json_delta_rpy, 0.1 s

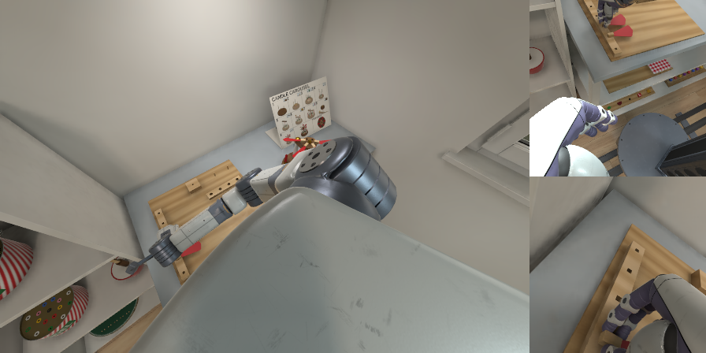R 507 -23 803, 3 7 -100, 93 -37 0, 8, tips 15 35 124, 24 57 126, 6 58 125, -10 40 59, -21 39 54. L 152 333 1036, -57 -37 -74, -79 49 37, 96, tips 15 12 123, 21 -106 124, 4 -106 125, -13 -107 122, -28 -104 102. Base. Head -58 55. Camera 88 -61 1550, 30 -49 -82, -85 -53 0

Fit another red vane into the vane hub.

{"right": {"position": {"x": 0.4, "y": -0.8, "z": 12.6}, "grip": 0.00}}
